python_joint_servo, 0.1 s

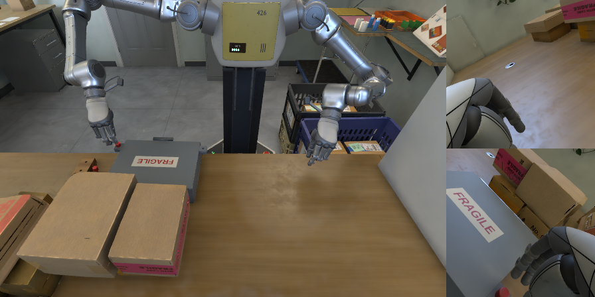R joints 21 107 -59 106 -58 13 150, 471 -505 131, 0 0 -100, 96 27 0, 25, tips 15 30 134, 26 72 136, 7 72 135, -11 44 71. L joints 13 54 -19 123 -141 62 -139, 527 213 94, 13 -23 -96, -98 12 -16, 16, tips 15 -28 134, 16 -73 136, 7 -47 80, -11 -43 72. Torso joints 697. Base. Camera 1099 -71 682, -72 -3 -69, -3 100 -1
right.servo_j([0.366, 1.860, -1.036, 1.847, -1.020, 0.234, 2.626])
right.gripper.move(0.025)
right.move_thumb(0.015, 0.030, 0.134)
right.move_index(0.026, 0.072, 0.136)
right.move_middle(0.007, 0.072, 0.135)
right.move_ring(-0.011, 0.044, 0.071)
left.servo_j([0.235, 0.934, -0.327, 2.150, -2.454, 1.081, -2.421])
left.gripper.move(0.016)
left.move_thumb(0.015, -0.028, 0.134)
left.move_index(0.016, -0.073, 0.136)
left.move_middle(0.007, -0.047, 0.080)
left.move_ring(-0.011, -0.043, 0.072)
torso.move(0.697)
base.move(0.000, 0.000, 0.000)

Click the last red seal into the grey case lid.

right.servo_j([0.352, 1.831, -1.013, 1.780, -0.926, 0.268, 2.516])
right.move_thumb(0.015, 0.031, 0.134)
right.move_ring(-0.011, 0.044, 0.070)
left.move_ring(-0.011, -0.043, 0.071)
